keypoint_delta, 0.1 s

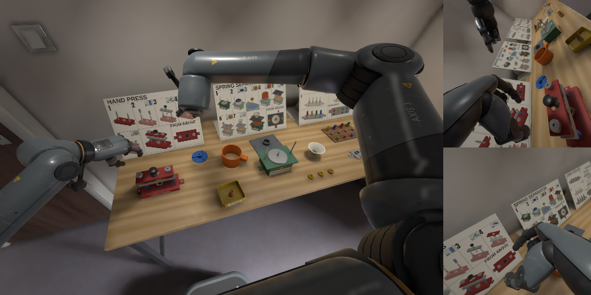R -128 338 494, -63 71 32, 61 19 77, 27, tips 17 17 123, 26 76 125, 6 44 75, -13 40 66. L -325 445 367, -6 93 37, -74 21 -64, 27, tips 17 -16 123, 26 -77 125, 6 -44 75, -13 -40 67. Base. Head -14 47. Camera 655, 0 73 68, 100 0 0

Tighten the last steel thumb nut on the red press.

R500500501503502503498500496t500500500i500500500m500500500r500500500 L504489488491474555482465547t500500500i499500500m500500500r500499500 B500500500 E501500
